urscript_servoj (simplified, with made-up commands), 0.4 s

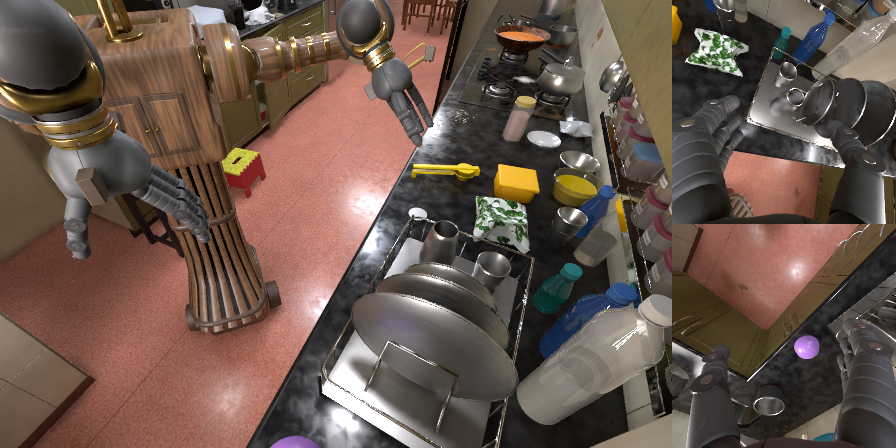R joints 108 -24 9 8 -115 -64, 667 45 401, 0 0 -100, 0 100 0, 126, tips 0 -75 145, 23 74 147, 0 74 147, -23 74 147. L joints 25 95 118 -110 89 -6, 508 548 373, 55 36 -75, 78 -55 30, 100, tips 0 60 146, 23 -58 147, 0 -58 147, -23 -58 147. Torso joints 745. Camera 1033 183 721, -66 24 -71, 33 94 0
right: servoj([1.8846, -0.4102, 0.1535, 0.1376, -2.0105, -1.1198])
right: rq_move(0)
right: set_thumb([0.000, -0.075, 0.145])
right: set_index([0.023, 0.074, 0.147])
right: set_middle([0.000, 0.074, 0.147])
right: set_ring([-0.023, 0.074, 0.147])
left: servoj([0.4368, 1.6495, 2.0620, -1.9193, 1.5496, -0.0994])
left: rq_move(53)
left: set_thumb([0.000, 0.060, 0.146])
left: set_index([0.023, -0.058, 0.147])
left: set_middle([0.000, -0.058, 0.147])
left: set_ring([-0.023, -0.058, 0.147])
set_torso([0.745])

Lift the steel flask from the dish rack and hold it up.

right: servoj([1.8719, -0.4105, 0.1782, 0.1328, -2.0212, -1.1184])
left: servoj([0.0136, 1.9835, 1.9398, -1.7767, 1.0517, -0.2196])
left: rq_move(68)
left: set_thumb([0.000, 0.055, 0.145])
left: set_index([0.023, -0.054, 0.147])
left: set_middle([0.000, -0.054, 0.147])
left: set_ring([-0.023, -0.054, 0.147])
set_torso([0.744])
